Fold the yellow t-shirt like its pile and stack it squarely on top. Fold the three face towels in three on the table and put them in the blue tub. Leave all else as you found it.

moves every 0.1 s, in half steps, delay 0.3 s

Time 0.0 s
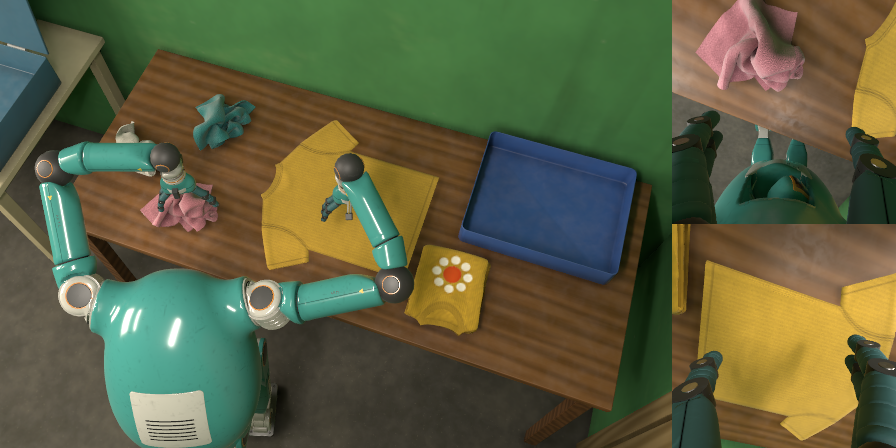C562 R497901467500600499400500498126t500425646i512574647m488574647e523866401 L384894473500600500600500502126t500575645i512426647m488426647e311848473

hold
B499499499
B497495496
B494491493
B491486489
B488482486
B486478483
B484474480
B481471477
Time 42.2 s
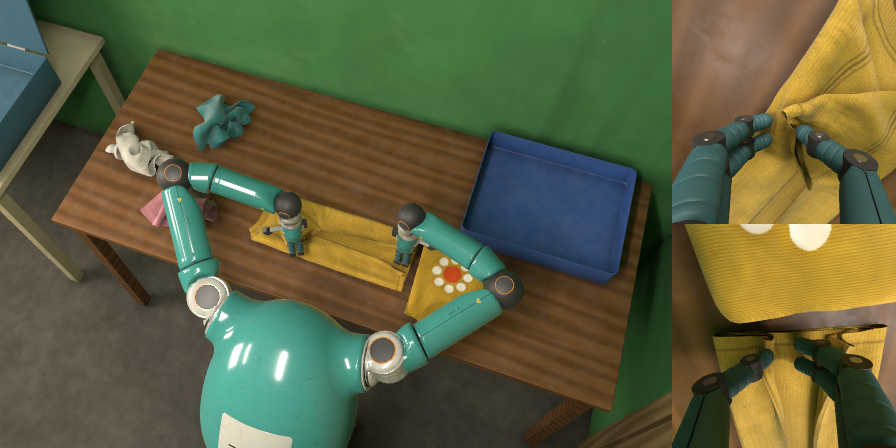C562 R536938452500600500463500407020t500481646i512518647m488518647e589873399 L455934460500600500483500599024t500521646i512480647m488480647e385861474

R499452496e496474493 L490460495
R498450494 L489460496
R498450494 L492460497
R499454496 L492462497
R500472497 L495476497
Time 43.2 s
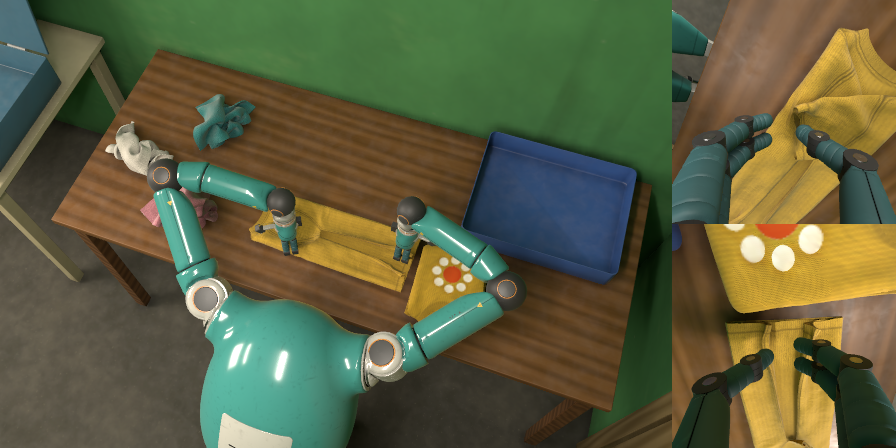C562 R535922448500600500463500407020t500481646i512518647m488518647e588866396 L453921456500600500483500599024t500521646i512480647m488480647e381854470

R498500501 B500515500
B501523500
B502529500
B502532500
B501532500
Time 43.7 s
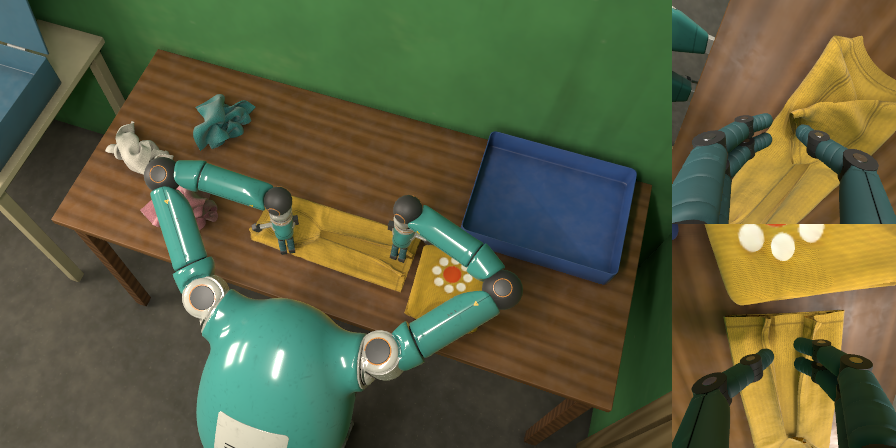C562 R531922450499600500463500407020t500481646i512518647m488518647e585866397 L449921457500600500484500599024t500521646i512480647m488480647e378854471

B501529500
B501524500
B501518499
B501511499
hold
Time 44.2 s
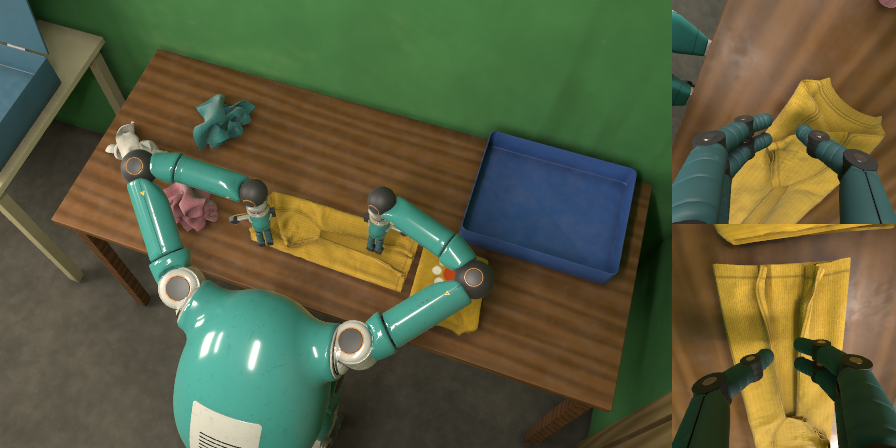C562 R516922456500600500463500407020t500481646i512518647m488518647e570866403 L433921463500600500483500599024t500521646i512480647m488480647e363854477

hold
hold
hold
hold
hold
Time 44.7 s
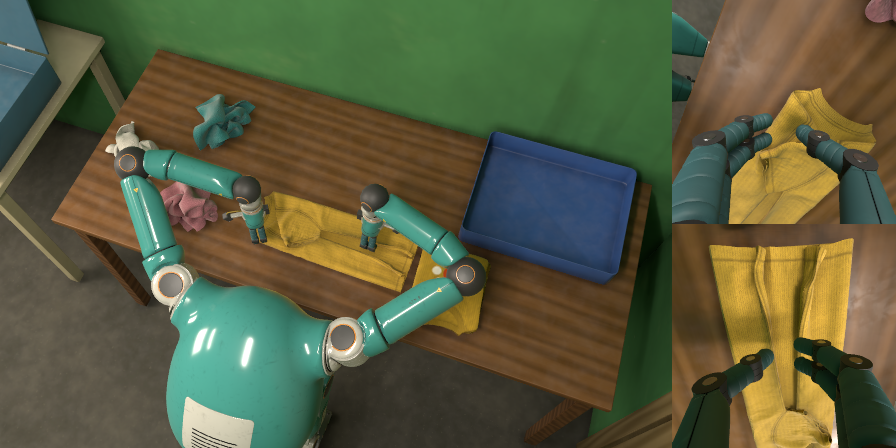C562 R513922458500600500463500407020t500481646i512518647m488518647e566866405 L430921465500600500484500599024t500521646i512480647m488480647e358854479

hold
R507500502500486500500t500494500i500506500m500506500 L525500492500516500500t500506500i500494500m500494500
R515500505500470500500t500492500i500508500m500508500 L547502484500530500500
R521502506500464500500 L558502479500536500500
R521502506500464500500 L558502479500538500500
R518500506500466500500 L557502480500538500500
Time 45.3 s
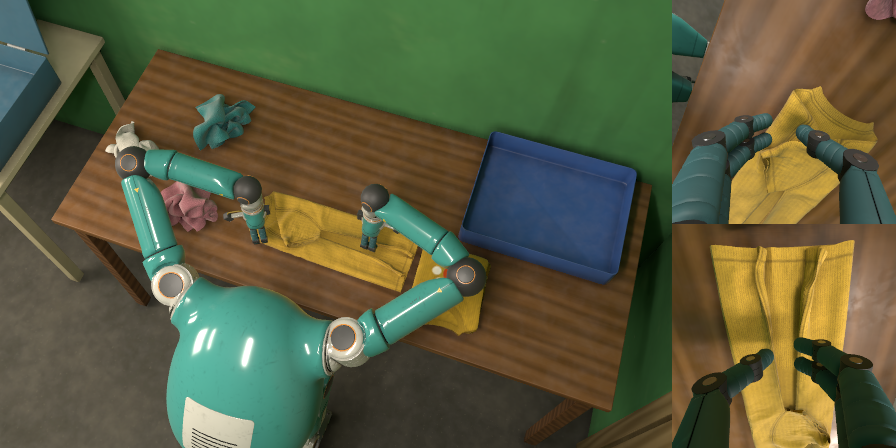C562 R513922458500600500467500406022t500480646i512519647m488519647e566866405 L432921464500600500488500599026t500522646i512479647m488479647e361854480

R518500506500466500500 L555502482500536500500
R518502506500466500500 L555502482499536498500e564498504
R518502506500464500500 L557502480499538498500
R518500506500464500500 L556502479500536500500
R519500507502466499500 L556502479500536500500
